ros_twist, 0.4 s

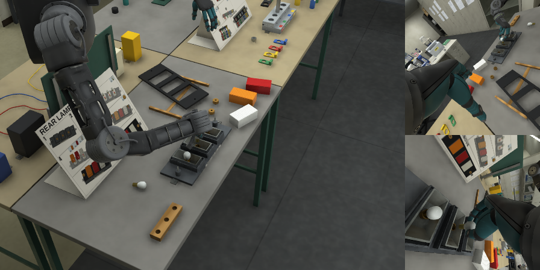R 418 -78 92, 38 38 -85, -70 71 0, 20, tips 15 27 124, 24 61 125, 6 62 125, -10 44 56. L 465 399 297, 0 0 -100, -53 85 0, 96, tips 15 12 123, 21 -106 124, 4 -106 125, -13 -107 122. Base. Camera 381 -1402 1280, 3 74 -67, 100 -5 0

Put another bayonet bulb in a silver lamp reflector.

right_twist: {linear: {x: 0.003, y: 0.000, z: -0.069}, angular: {x: -0.11, y: 0.04, z: 0.00}}
right_gripper: {position: 0.005}
right_thumb: {thumb_x: 0.000, thumb_y: 0.000, thumb_z: 0.000}
right_index: {index_x: 0.000, index_y: 0.000, index_z: 0.000}
right_middle: {middle_x: 0.000, middle_y: 0.000, middle_z: 0.000}
right_ring: {ring_x: 0.000, ring_y: 0.000, ring_z: 0.000}
left_twist: {linear: {x: 0.000, y: 0.000, z: 0.000}, angular: {x: 0.00, y: 0.00, z: 0.00}}
left_gripper: {position: 0.096}
left_thumb: {thumb_x: 0.000, thumb_y: 0.000, thumb_z: 0.000}
left_index: {index_x: 0.000, index_y: 0.000, index_z: 0.000}
left_middle: {middle_x: 0.000, middle_y: 0.000, middle_z: 0.000}
left_ring: {ring_x: 0.000, ring_y: 0.000, ring_z: 0.000}
cmd_vel: {linear: {x: 0.000, y: 0.000}, angular: {z: 0.000}}
